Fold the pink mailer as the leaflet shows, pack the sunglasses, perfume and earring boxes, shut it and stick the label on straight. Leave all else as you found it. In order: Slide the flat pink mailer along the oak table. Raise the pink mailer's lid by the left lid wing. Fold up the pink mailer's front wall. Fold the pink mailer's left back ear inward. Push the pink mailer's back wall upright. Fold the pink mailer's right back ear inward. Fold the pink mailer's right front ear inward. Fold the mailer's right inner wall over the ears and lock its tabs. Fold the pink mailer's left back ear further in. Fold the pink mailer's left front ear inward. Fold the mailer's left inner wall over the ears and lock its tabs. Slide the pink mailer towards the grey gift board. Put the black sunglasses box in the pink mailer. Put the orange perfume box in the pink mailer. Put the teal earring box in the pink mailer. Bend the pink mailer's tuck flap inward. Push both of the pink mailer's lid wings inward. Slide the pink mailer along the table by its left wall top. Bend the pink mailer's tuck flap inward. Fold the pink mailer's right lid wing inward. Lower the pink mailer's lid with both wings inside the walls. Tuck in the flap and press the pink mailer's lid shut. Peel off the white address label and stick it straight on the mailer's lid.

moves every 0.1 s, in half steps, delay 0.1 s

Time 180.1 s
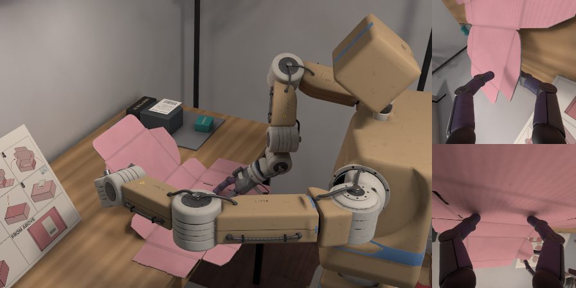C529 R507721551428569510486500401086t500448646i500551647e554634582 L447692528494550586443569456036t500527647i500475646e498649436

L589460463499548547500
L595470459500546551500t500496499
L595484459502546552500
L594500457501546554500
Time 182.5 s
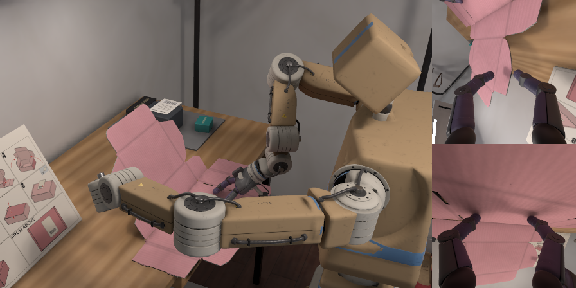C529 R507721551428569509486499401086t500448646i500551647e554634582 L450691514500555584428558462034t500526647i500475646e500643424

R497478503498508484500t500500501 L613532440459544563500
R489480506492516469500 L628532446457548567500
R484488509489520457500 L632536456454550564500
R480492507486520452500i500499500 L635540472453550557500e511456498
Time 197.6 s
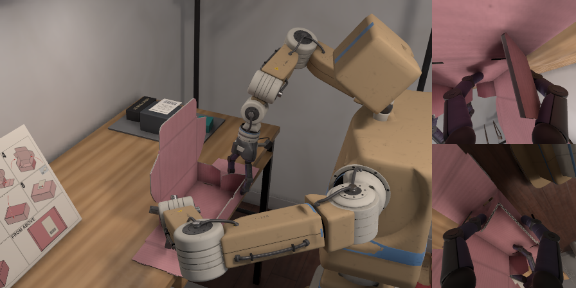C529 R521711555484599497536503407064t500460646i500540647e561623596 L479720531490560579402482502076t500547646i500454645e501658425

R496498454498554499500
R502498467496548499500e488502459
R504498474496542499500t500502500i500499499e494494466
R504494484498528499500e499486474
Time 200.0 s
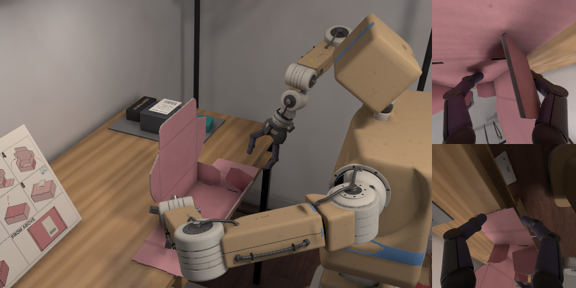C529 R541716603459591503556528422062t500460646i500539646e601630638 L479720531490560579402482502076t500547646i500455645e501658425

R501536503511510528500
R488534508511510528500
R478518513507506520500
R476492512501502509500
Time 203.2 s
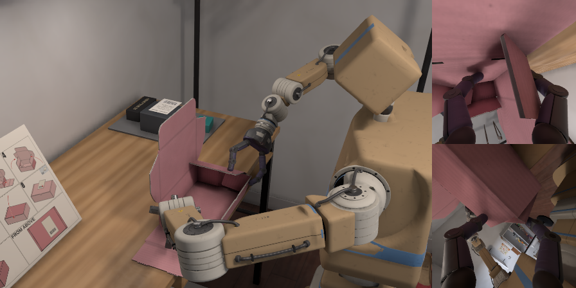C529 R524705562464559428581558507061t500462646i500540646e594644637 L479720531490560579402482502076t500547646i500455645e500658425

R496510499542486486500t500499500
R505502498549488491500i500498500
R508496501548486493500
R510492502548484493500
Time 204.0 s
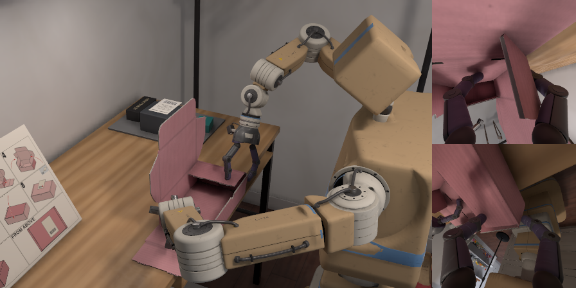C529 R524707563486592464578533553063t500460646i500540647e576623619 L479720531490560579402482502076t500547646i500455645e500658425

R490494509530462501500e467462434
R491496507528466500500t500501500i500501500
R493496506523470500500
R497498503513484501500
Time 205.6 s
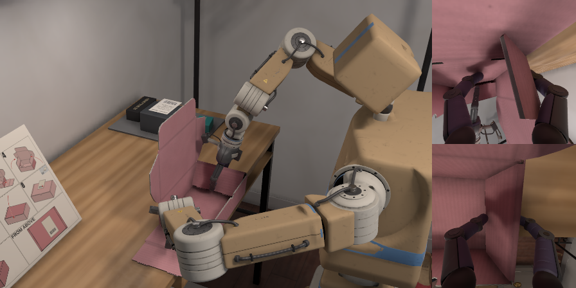C529 R507718572474595517539495592047t500463646i500526647e560618588 L479720531490560579402482502076t500547646i500454645e501658425

R481510516518498526500t500501500i500494500e487530499
R481508516519500524500t500501500i500494500e486534497
R482504513514500525500t500501500i500494500
R483500511508502524500t500501500i500494500
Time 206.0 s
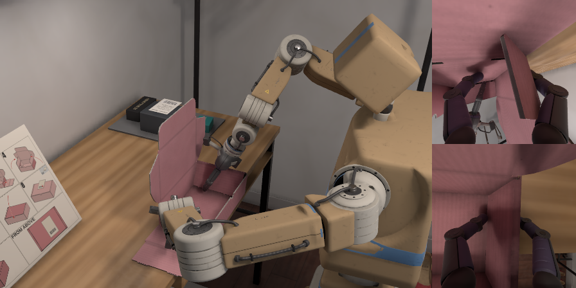C529 R503720575459587527540491591041t500462646i500520647e558623588 L479720531490560579402482502076t500547646i500454645e501658425

R488498508504502523500i500494500
R493498506503504520500t500510499i500486495e494518500
R494498504504504519500t500521496i500474487e493524502
R495496502504504519500t500528491i500465478
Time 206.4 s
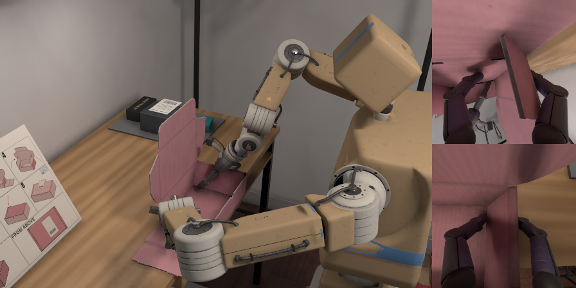C529 R500720577445578532543494590033t500466646i500515647e557627587 L479720531490560579402482502076t500547646i500455645e501658425

R497496501503502520500t500521493
R503494499503502520500t500520493i500464478
R507494498502504518500
R505492498502504518500i500467480
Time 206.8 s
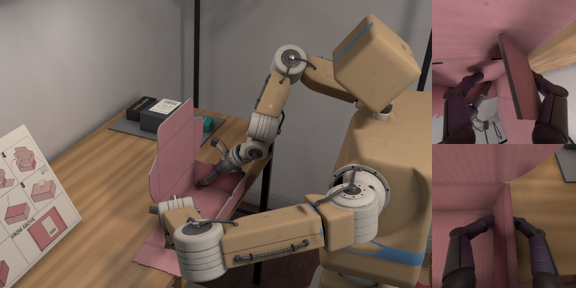C529 R499720579436569535546497589014t500478643i500509644e556630586 L479720531490560579402482502075t500547646i500455645e501658425

R503490497i500467480
R503490499
hold
Ri500468479
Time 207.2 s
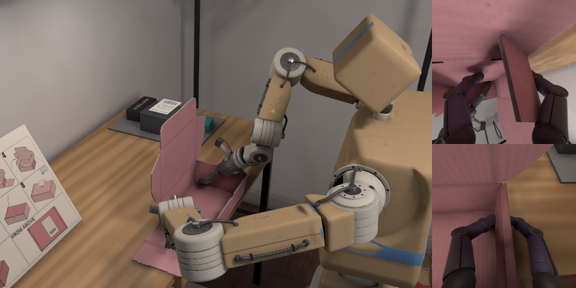C529 R499719579434566536547499588012t500479643i500507645e555630585 L479719531490560579402482502074t500546646i500455645e501658425

hold
Li500499502
Rt500512496i500475485
R500492496501498503500t500504499i500491496
R498494493501498498500t500499500i500501500
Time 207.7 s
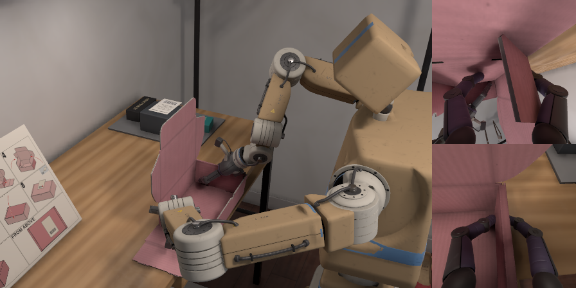C529 R499719579434566537548499588012t500479643i500507645e555630585 L479719531490560579402482502074t500546646i500456645e501658425

R499498491501498492500t500497500i500503500
R498502489503498486500t500495500i500503499
R497506490505498482500
R498506493502498484500
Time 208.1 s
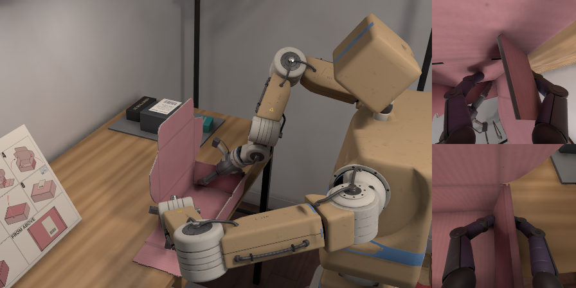C529 R499719577438569537547494588022t500475644i500514647e555630583 L479720531490560579402482502074t500547646i500456645e501658425

R501504496500498489500i500495498
Ri500493498
Ri500492497
R501498498500500500500t500501500i500491497
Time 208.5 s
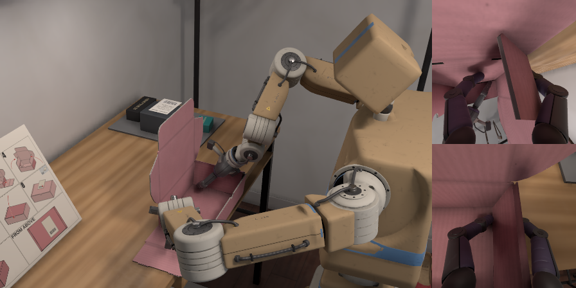C529 R498720577443573538545490589027t500473644i500517647e555630583 L479720531490560579402482502074t500547646i500456645e501658425

Ri500490497
Ri500489497
R503498499499500502500t500500502i500491497
R504498501498500506500t500510499i500479491
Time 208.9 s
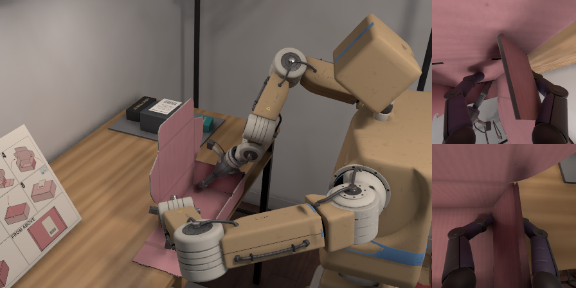C529 R498720577443573538545489589027t500473644i500516647e555630582 L479720531490560579402482502074t500547646i500456645e501658425

R503496503498500510500t500520494i500468482
R505494504497502514500t500522491i500465479
R504492501496502516500t500519492i500464479
R504490500497500514500
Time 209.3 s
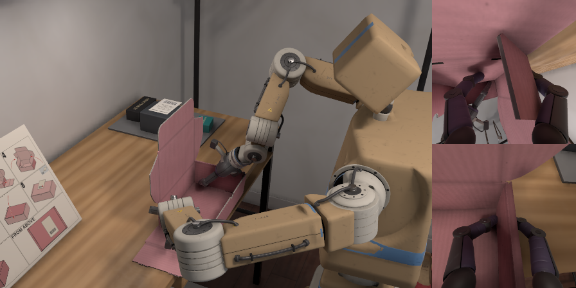C529 R499720578438569537547494588006t500486641i500509644e555631584 L479720531491560579402482502074t500547646i500456645e501658425

R505490498498500512500t500513495
R505490498498500512500t500511496i500467479
R503492497498498512500
R503492499
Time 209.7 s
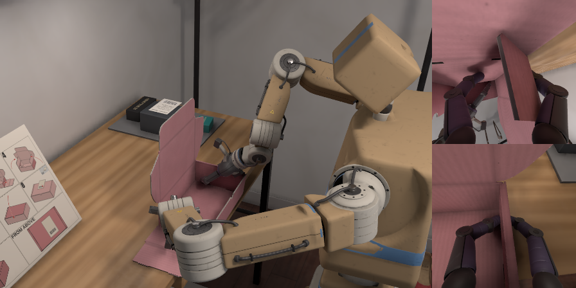C529 R499719578435566537548498588003t500488642i500507645e555631584 L479720531490560579402482502074t500547646i500456645e501658425

hold
Rt500512494
hold
Rt500510496i500472483
R503498499t500506498i500476487
R503504497500498506500t500503499i500480489
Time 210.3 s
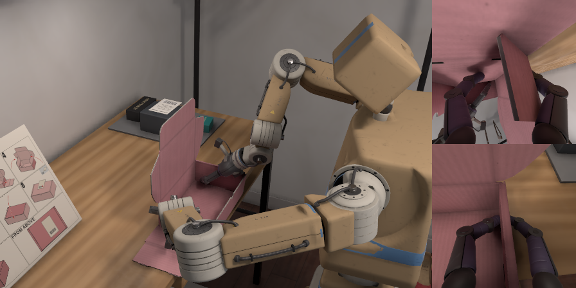C529 R499719578434566537548498588004t500487643i500508646e555631584 L479720531490560579402482502074t500546646i500456645e501658425

R503508497t500501500i500482491
R504510500t500500499i500484492 L503516499
R504512500t500499500i500485493
R503516499t500499500i500487493
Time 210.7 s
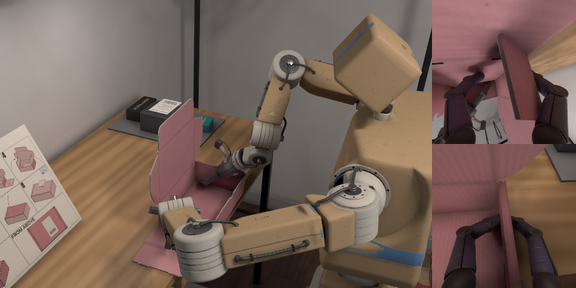C529 R499720578435566538549498587006t500486643i500508646e555632584 L479720531490560579402482502074t500547646i500456645e501658425

R503518499i500487494
R504520500i500487494
R504522501i500487494e496528509
R504524501i500488494e497534514
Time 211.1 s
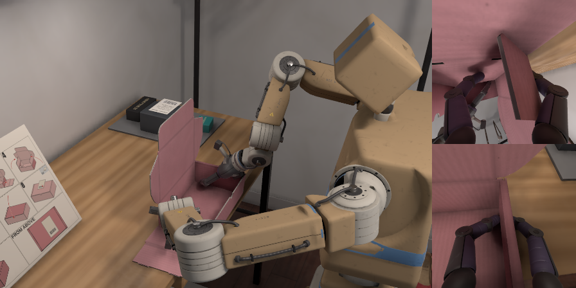C529 R499721578436566538549498587007t500485643i500509646e554633583 L479720531490560579402482502074t500547646i500456645e501658425

Rt500499500e497526507
Ri500487494
hold
Rt500499501i500487495
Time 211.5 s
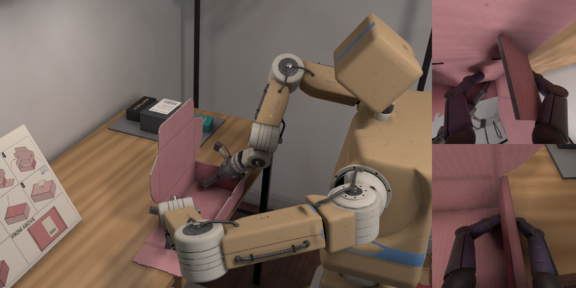C529 R499722578436566539550497587008t500485643i500510646e554635584 L479720531490560579402482502074t500547646i500456645e501658425

L501498503500500500500
hold
L501498503t500501501i500497501
Lt500502500
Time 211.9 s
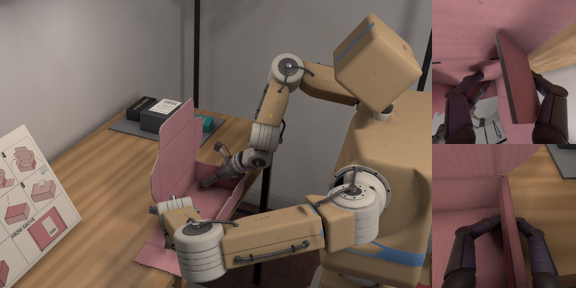C529 R499722578435566538549498587008t500486643i500510646e554635584 L479720531491560579401483502074t500546646i500455646e501658425

hold
hold
L502498501500500500500
hold
hold
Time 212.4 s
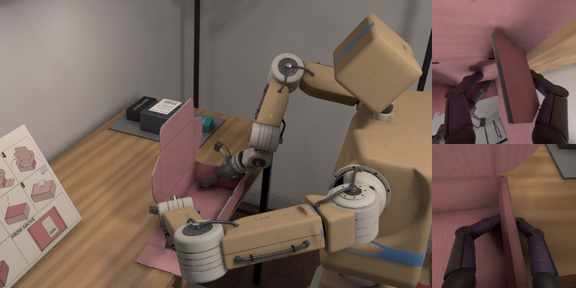C529 R499722578435566538549498587008t500485643i500510646e554635584 L479719531491560580402483502077t500548646i500454647e501658425

hold
R503508503
R503500503t500492503i500497499 Li500499500
R501494503t500476505i500522503 Lt500501500i500498500
R502488501498496506500t500471503i500539502 Lt500502500i500498500
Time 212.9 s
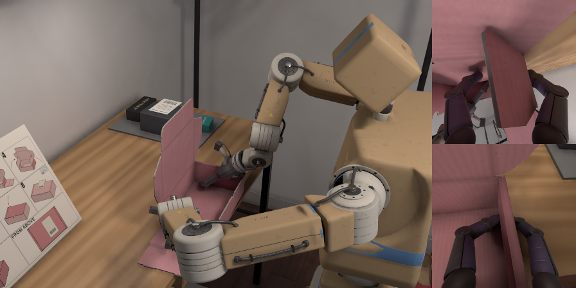C529 R499721578434566538549499587018t500478645i500512647e554634584 L479720531491560579401483502079t500548646i500452647e501658425

R504482500497496497500t500465500i500544500
R506478496495494490500t500476498
R506482490495494485500t500487499 Li500498500
R506488490494494483500t500497500
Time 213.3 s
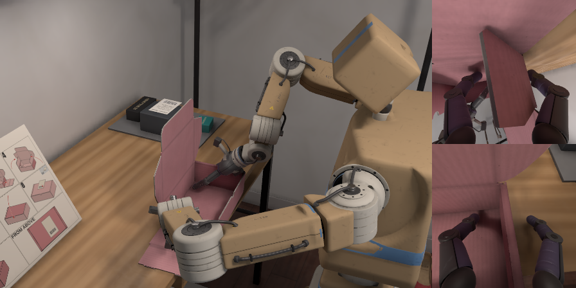C529 R500718577437569534546498589092t500444646i500553647e556631587 L479719531491560579402483502081t500550646i500452647e501658425

R504494489494496483500
R506496490494496483500
R506496490493496480500 Li500497500
R506496490493496480500
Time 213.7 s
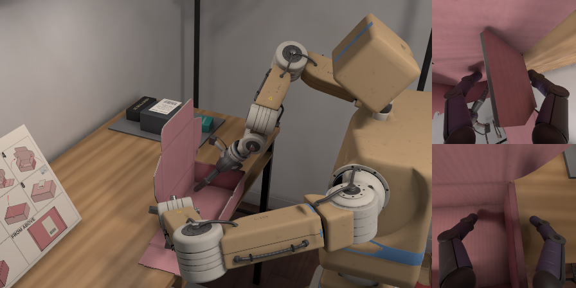C529 R501718574447580529543496590096t500444646i500556647e557627590 L479719531491560580402483502082t500550646i500452647e501658425

R506496490494496483500
R506496490494496483500
R506496490495496481500
R506496490495496481500
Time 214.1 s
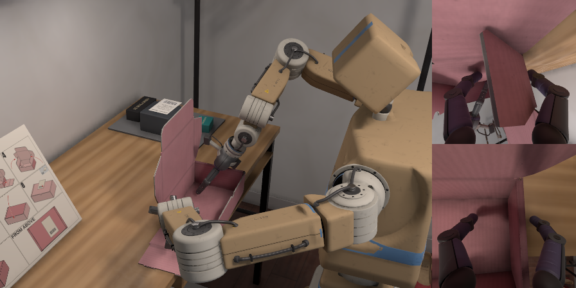C529 R502718572458587524539494592096t500444646i500556647e558626590 L479719531491560580402483502082t500550646i500451647e501658425

R506496490494496483500 Li500496500
R506498490494496483500
R505508491
R504520495
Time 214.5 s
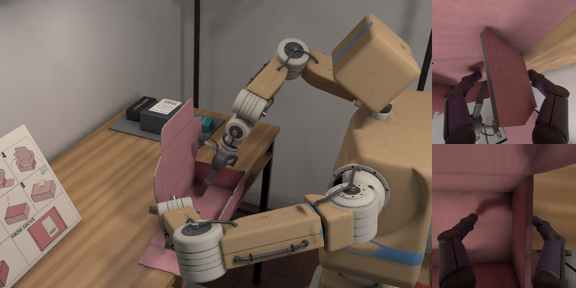C529 R502718570467592520536493593096t500444646i500556647e558626590 L479719531491560580402483502082t500550646i500451647e501658425

R501524498
R501522498 L504498501499500502500
R502520501 L497496501495500507500
L491494496
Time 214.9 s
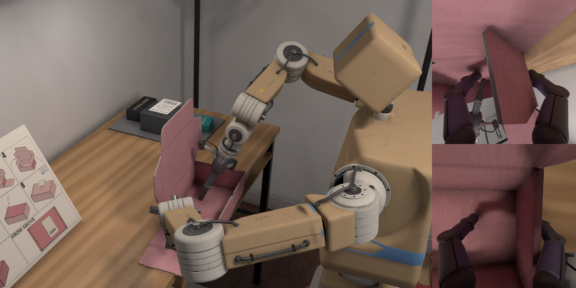C529 R502721568466592518536496593094t500445646i500556647e557628590 L479719531490561579402481502084t500550646i500449647e501657425

Rt500497501 L486490482497500503500
R504516501 L483486466
L487486456i500501500
Rt500496501 L489490455i500503500
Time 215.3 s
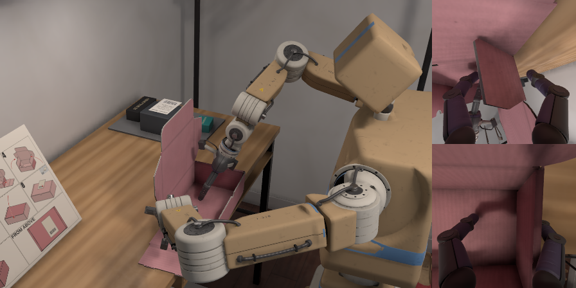C529 R502721568465592516536497593094t500445646i500556647e557628591 L476718526489562578402480502086t500550646i500448647e501656422

L494494472
Rt500495500 L497496490
hold
hold
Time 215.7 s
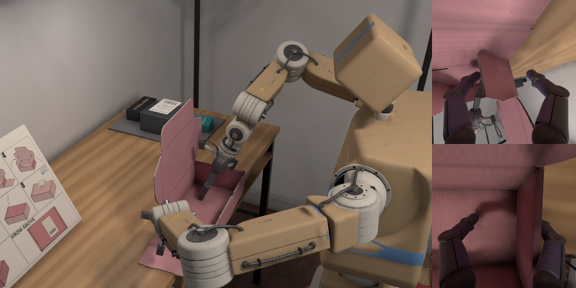C529 R502721569465592516536497593094t500445646i500556647e557628591 L475717521489562578402480502083t500550646i500450647e503655417

Rt500495500
hold
Rt500494500
L500498500
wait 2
Rt500494501
Rt500493501
L508496495498498499500t500490500i500511500
L520494486497494497500t500495500i500510500
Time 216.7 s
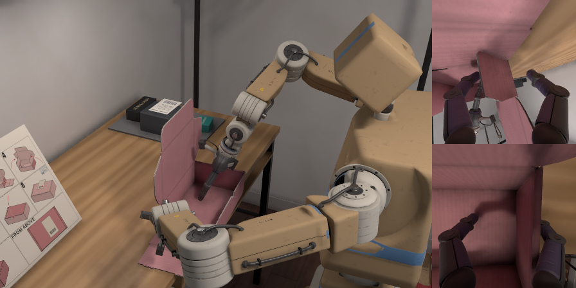C529 R502721569465592516536497593095t500444647i500556647e557628592 L475717521489562578402480502079t500548646i500452647e503655417

L529492481494494493500t500498500i500504500
L534492479493494491500t500503500i500503500
Rt500493499 L534492479495494492500t500491500i500518498
L535492477495492492500t500498500i500503500
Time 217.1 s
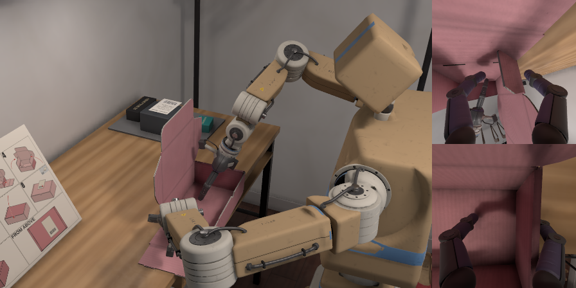C529 R502721569465592516536497593095t500444647i500556647e557628592 L481716517489565575401485498070t500546646i500459647e504653414

Rt500492499 L537492482490492492500t500496500
L540492490485494494500
L543492512475496499500t500498500e478458552
L541492544459498506500t500498500e461436620
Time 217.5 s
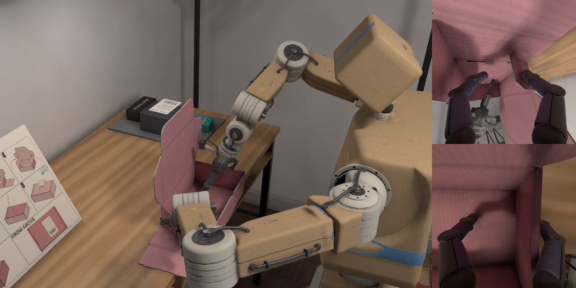C529 R502721569465592516536497593095t500444646i500556647e557628592 L488715513488572568401489494062t500541646i500462647e505651412

L530492567451496509500t500498500
L518494577453492510500t500498500
L502494574462488511500i500498500
L488496564472484511500i500499500
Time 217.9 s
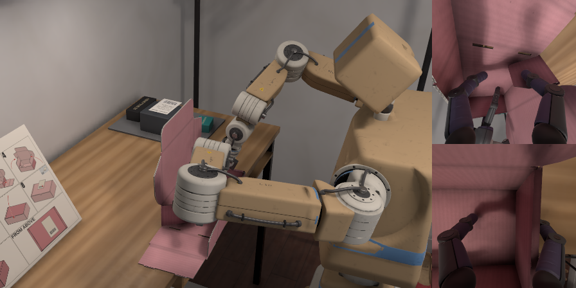C529 R502721569465592516536497593096t500443646i500556647e557628592 L493715526481588542402481494061t500539646i500462647e499638441

L480500552477484509500
L475500542483484506500
L491490522492492503500
L519476496504502500500t500501500
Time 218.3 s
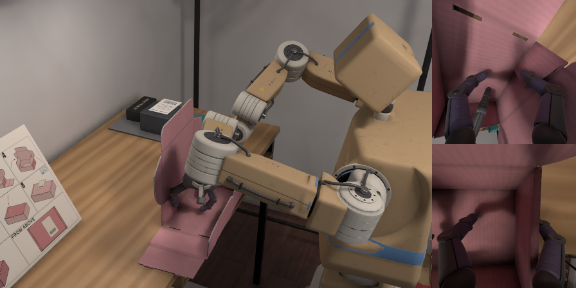C529 R502721569465592516536498593099t500441646i500556647e557628591 L489714536472593526404475487060t500538646i500461647e504633467

L543454478507506498500
Rt500498500 L556430476502502501500e510444485
R505514498508500495500t500500501 L564424467493494495500t500501500e526416495
Rt500502501 L573434438487488482500e525414473
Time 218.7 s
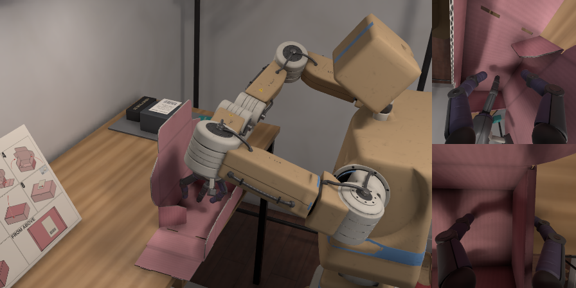C529 R502721569465592516537497593103t500436645i500556647e557629591 L499702531474592528404476487061t500539646i500461647e506622463

Rt500504501 L575452409488486470500e512440440
Rt500507502 L577466388488486463500
Rt500508502 L573484387491488462500
Rt500509502 L568504395493490463500
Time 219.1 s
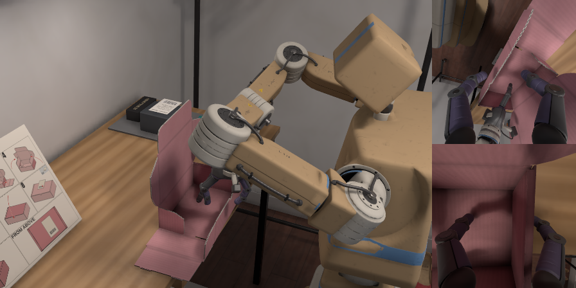C529 R502721568465592516537497593102t500437645i500556647e557629591 L513695513489597520402494479062t500539646i500461647e507614452

Rt500509502 L554536420494492472500
R507514505t500510502 L535570460495496485500
Rt500510501 L506576490
Rt500511501 L472548506500500500500
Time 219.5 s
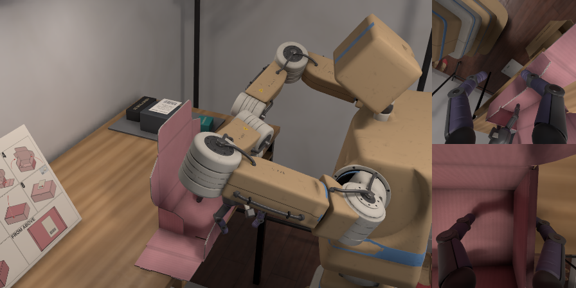C529 R502721568465592516536498593100t500439646i500556647e557629591 L522707499504598517404508475062t500539646i500461647e502624440

Rt500512501 L446522518500500504500
L437508530502500507500e497506514
Rt500513502 L445504548503496510500e501498537
Rt500513502 L456502571501488513500
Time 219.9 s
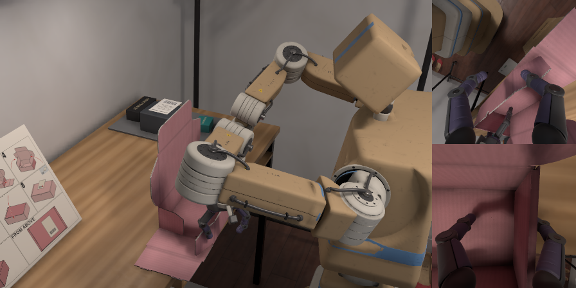C529 R501721567465592516537498593099t500440645i500556647e557629591 L510710505500598518404505474061t500538646i500461647e501626443

L481502585499482513500
Rt500514502 L507500593496480511500t500502500
Rt500515502 L527500585493470506500e533490611
L535500571496454500500e538486596
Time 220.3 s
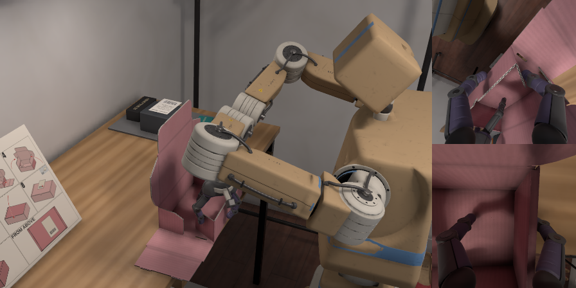C529 R501721567465592516536498593099t500440645i500556647e557629591 L509711523491599513409497458064t500541646i500461647e505625465

Rt500516502 L534498551499446497500e533492570
Rt500517502 L530498535501448498500t500498500e528494551
L525498525501452498500e524494539
Rt500517502 L521498519501458498500e517498528
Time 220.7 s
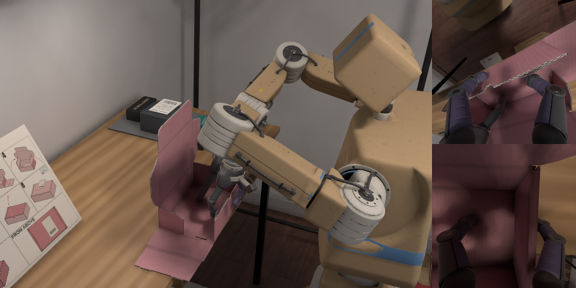C529 R501721567465592516536498593098t500441646i500556647e557629591 L515711531489599509431498428063t500541646i500461647e512623477

Rt500517502 L512488509501480498500e509494510
Rt500517501 L498470495500514500500t500497500e499480485
L483452478501534503500e493466461
L472440466501540503500
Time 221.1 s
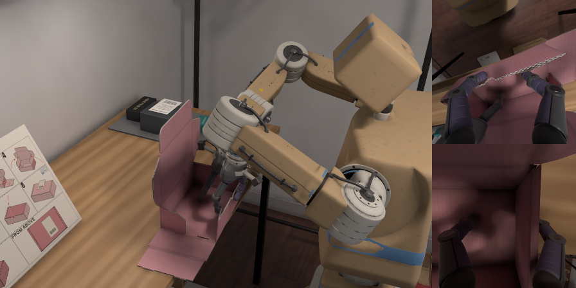C529 R502721567465593515536498593096t500443646i500556647e557629591 L515707531489599509432499427062t500540646i500461647e513621477

L465444441500540506500
L455464410498534510500
L450484385498532512500t500501500
L450498374499534515500e480496368
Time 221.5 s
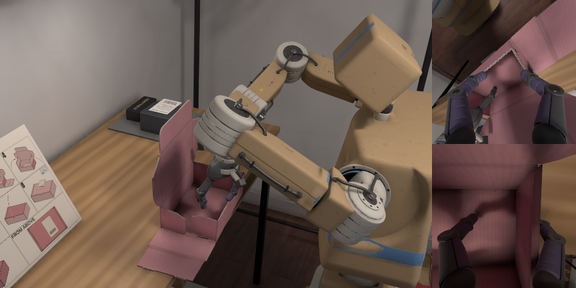C529 R502721567465592515536498593095t500444646i500556647e557629591 L505698513485598513413494450061t500539646i500461647e508613454

L450504367498538516500e490502357
Rt500515501 L452508368498538516500
L459524384500534517500
L470552405504526519500
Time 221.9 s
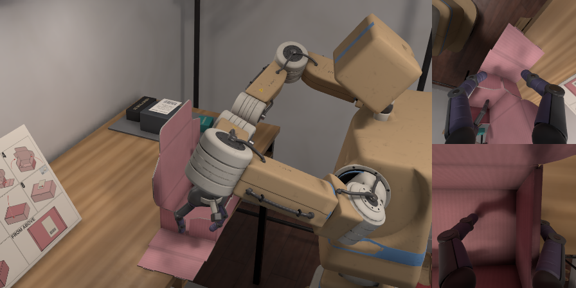C529 R502721567465592515536498593095t500444646i500556647e557629591 L495700489478596518405484473062t500539646i500461647e507614431

Rt500514501 L485570432505514519500
L496572460507506515500
L503554482506502511500
L503526493
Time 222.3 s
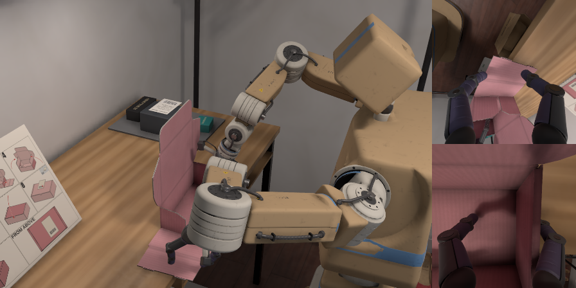C529 R502721567465592515536498593095t500444646i500556647e557629591 L491715476469592525405473481062t500539646i500461647e507630410

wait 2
Rt500514501
hold
Rt500513501
L502498505
hold
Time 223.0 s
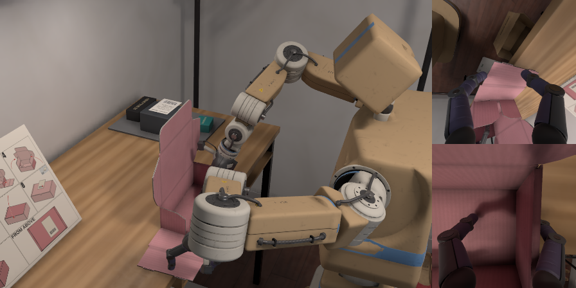C529 R502721567465592515536498593095t500444646i500556647e557629591 L491716476468591526406473481062t500539646i500461647e507631410

hold
hold
L504516495505492515500
L504534491509488527500
